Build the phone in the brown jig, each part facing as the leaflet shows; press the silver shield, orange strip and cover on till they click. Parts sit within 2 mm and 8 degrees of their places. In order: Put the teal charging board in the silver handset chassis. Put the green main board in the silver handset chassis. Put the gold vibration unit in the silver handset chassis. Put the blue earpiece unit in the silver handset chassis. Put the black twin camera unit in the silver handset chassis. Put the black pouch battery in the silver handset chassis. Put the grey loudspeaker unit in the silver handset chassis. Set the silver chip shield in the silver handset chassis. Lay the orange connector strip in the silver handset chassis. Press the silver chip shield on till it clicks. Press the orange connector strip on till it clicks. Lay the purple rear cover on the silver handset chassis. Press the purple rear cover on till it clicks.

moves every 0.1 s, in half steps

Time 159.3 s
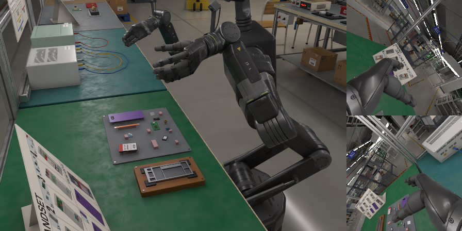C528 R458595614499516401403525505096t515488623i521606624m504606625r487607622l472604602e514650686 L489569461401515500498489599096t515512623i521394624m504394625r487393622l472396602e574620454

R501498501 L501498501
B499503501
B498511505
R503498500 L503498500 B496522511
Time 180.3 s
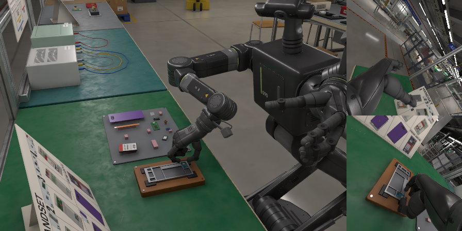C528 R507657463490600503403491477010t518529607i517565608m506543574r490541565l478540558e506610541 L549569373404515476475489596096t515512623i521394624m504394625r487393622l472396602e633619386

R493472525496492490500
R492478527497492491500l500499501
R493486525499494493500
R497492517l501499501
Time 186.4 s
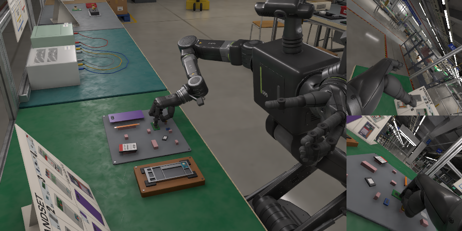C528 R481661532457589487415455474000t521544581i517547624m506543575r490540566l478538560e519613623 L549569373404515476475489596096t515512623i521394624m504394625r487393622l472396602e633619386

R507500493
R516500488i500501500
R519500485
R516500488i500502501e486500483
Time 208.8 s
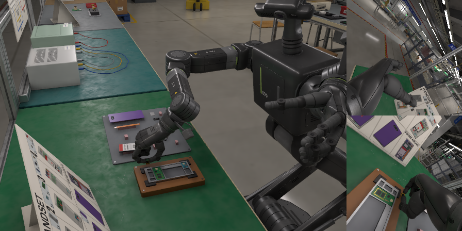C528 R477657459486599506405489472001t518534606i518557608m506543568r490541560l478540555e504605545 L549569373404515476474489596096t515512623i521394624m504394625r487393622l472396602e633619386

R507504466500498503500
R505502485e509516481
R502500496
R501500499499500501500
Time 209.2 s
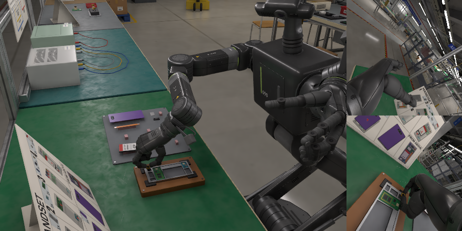C528 R478657456485599506405488471001t518534606i518557608m506543568r490541560l478540555e506607540 L549569373404515476475489596096t515512623i521394624m504394625r487393622l472396602e633619386

hold
hold
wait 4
R501496504
hold
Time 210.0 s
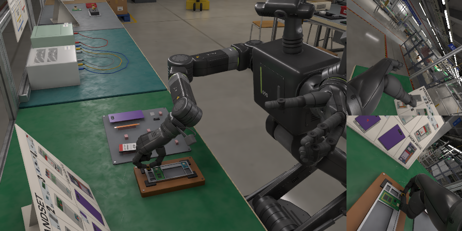C528 R478657456485599506405487471001t518534606i518557608m506543568r490541560l478540555e506607540 L549569373404515476475489596096t515512623i521394624m504394625r487393622l472396602e633619386

R503496503i501496498m500501499l500500499
R503496503
hold
hold
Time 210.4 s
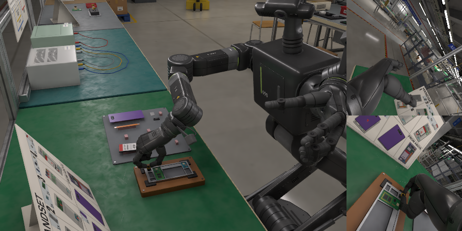C528 R478657456485599506405487471001t518534606i519557608m506544567r490541560l478540554e506607540 L549569373404515476475489596096t515512623i521394624m504394625r487393622l472396602e633619386

R503504503
R503508503
R501510504499500499500
R501504504
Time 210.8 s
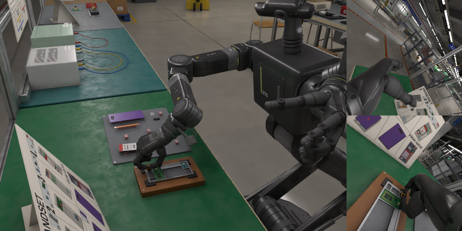C528 R479658456485599506405487471001t518534606i519557608m506544567r490541560l478540554e506608541 L549569373404515476475489596096t515512623i521394624m504394625r487393622l472396602e633619386

R503502503
R506500500
R506500500
R506500500
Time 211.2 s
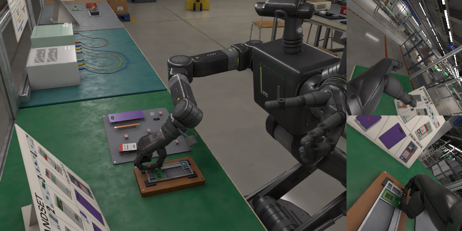C528 R479659456485599505405487471001t517534606i519557608m506544567r490541560l478540554e506608541 L549569373404515476475489596096t515512623i521394624m504394625r487393622l472396602e633619386

R503500500496500493500
R501500501492500486500
R500500503492502486500
hold
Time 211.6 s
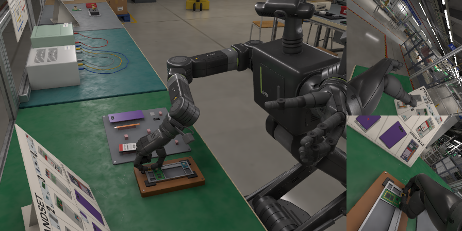C528 R479660456492600502404493472001t517534606i519557608m506544567r490541560l478540554e506609542 L549569373404515476475489596096t515512623i521394624m504394625r487393622l472396602e633619386

R503498503499500499500
hold
hold
Rt500501500i500498499
Rt500499500i500499500
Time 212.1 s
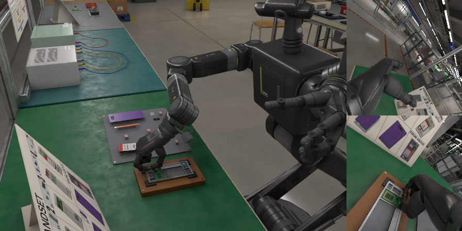C528 R479660456493600501404493472001t517534606i519557608m506544567r490541560l478540554e505609542 L549569373404515476475489596096t515512623i521394624m504394625r487393622l472396602e633619386

Ri500501500
Rt500498500i500502500
Rt500497500i500503500
Rt500497500i500503500
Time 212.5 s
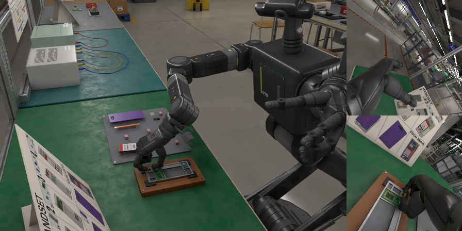C528 R480660456493600502404494472004t517532606i519559608m506544567r490541560l478540554e505610542 L549569373404515476475489596096t515512623i521394624m504394625r487393622l472396602e633619386

Rt500499500i500503500
hold
R500494503
R500486503
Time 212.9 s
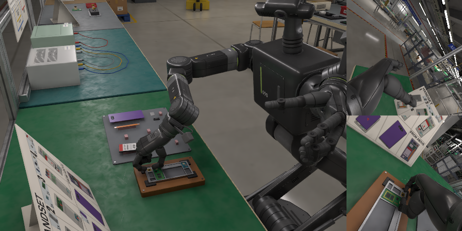C528 R480660456493600502404493472007t517531606i519561608m506544567r490541560l478540554e506610542 L549569373404515476475489596096t515512623i521394624m504394625r487393622l472396602e633619386

R498478507499500499500i499501500m500500501r500500501l500500501
R497470514499498496500m500499504r500500502l500500502
R494472522499498493500m500499505r500499503
R492478527499498493500m500500505r500499503l500500502
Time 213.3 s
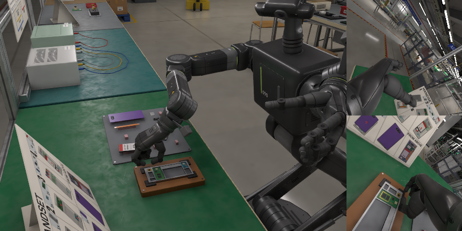C528 R479655458495600501404496471007t517531606i518562608m506543571r490541562l478540556e504608545 L549569373404515476475489596096t515512623i521394624m504394625r487393622l472396602e633619386

R493486525499498496500m500500502r500499503
R495490518m500500502l500500502
Rr500500502l501499503
R501496504l501499502
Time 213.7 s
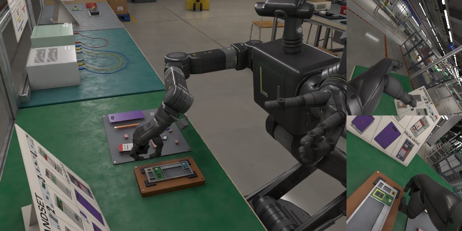C528 R478654461497600500405497470007t517531606i518563608m506543574r490540565l478540559e503607548 L549569373404515476475489596096t515512623i521394624m504394625r487393622l472396602e633619386

hold
hold
hold
R505498523t500496500i500504499
R511500544499500499500e489496541
